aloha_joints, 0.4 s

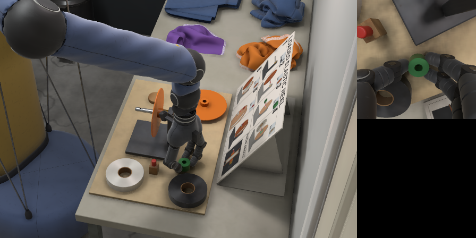R joints 87 21 -123 89 -56 -2 77, 762 -86 814, 0 0 -100, 15 99 0, 23, tips 0 -23 176, 15 23 177, -15 23 178. Torso joints 859. Base. Camera 1365 -1050 2097, -39 60 -70, 83 55 1
[1.518, 0.361, -2.146, 1.554, -0.974, -0.043, 1.350, 0.15, 0.000, -0.023, 0.176, 0.015, 0.023, 0.177, -0.015, 0.023, 0.178, 0.859, 0.000, 0.000, 0.000]

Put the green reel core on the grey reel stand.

[1.533, 0.380, -2.128, 1.579, -0.970, -0.053, 1.359, 0.06, 0.000, -0.008, 0.170, 0.015, 0.012, 0.174, -0.015, 0.010, 0.174, 0.859, 0.000, 0.000, 0.000]
